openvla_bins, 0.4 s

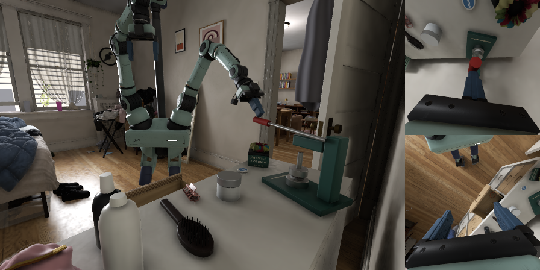R -248 -324 776, -1 98 20, 100 1 0, 94. L 220 -86 709, 27 84 -47, 91 -7 40, 0. Camera 1070, 1 -98 -20

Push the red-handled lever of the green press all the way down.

128 128 128 128 128 128 255 127 152 134 130 128 130 0
